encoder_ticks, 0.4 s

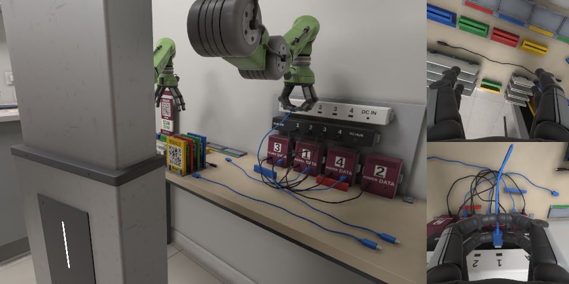R joints 7 -15 78 51 118 150 37, 499 -244 244, 2 0 -100, 26 96 1, 0, tips 18 -7 130, 18 4 130, -18 13 130, -18 -15 130. L joints 17 45 -25 100 73 -163 147, 559 341 208, 2 1 -100, 1 -100 -1, 126, tips 18 74 147, 18 -74 147, -18 -74 147, -18 74 147. Torso joints 801. Base. Camera -404 -408 367, 85 45 -26, 47 -88 2
2122,1877,2939,2632,3393,3758,2468,0,18,-7,130,18,4,130,-18,13,130,-18,-15,130,2238,2555,1763,3184,2883,192,3726,126,18,74,147,18,-74,147,-18,-74,147,-18,74,147,801,0,0,2048

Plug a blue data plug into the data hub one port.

2127,1947,2875,2612,3423,3715,2501,0,19,11,114,18,-25,104,-18,-17,106,-18,16,107,2239,2557,1758,3191,2893,180,3736,126,18,74,147,18,-74,147,-18,-74,147,-18,74,147,801,0,0,2048
